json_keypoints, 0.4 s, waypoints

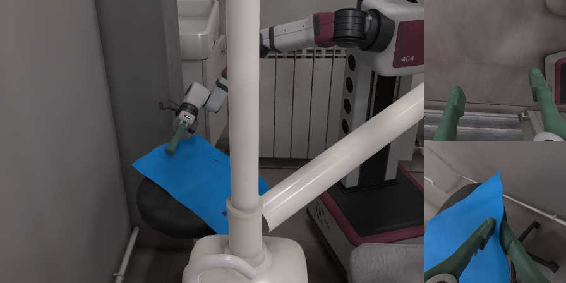R -1 -736 580, 66 -56 -50, -68 -18 -71, 1. L 411 569 704, 0 0 -100, 0 -100 0, 100. Camera 1366 -892 1446, -83 18 -52, 23 97 -4
{"right": {"points": [-80.8, -668.7, 639.1, 5.8, -734.3, 587.1, -8.7, -738.0, 572.0]}, "left": {"points": [411.3, 569.0, 823.5, 411.2, 508.9, 703.6, 411.3, 628.9, 703.5]}}

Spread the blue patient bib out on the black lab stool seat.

{"right": {"points": [-90.1, -672.6, 636.3, -9.2, -739.9, 577.7, -25.0, -743.7, 564.1]}, "left": {"points": [411.6, 568.9, 823.5, 411.6, 508.9, 703.5, 411.6, 628.9, 703.5]}}
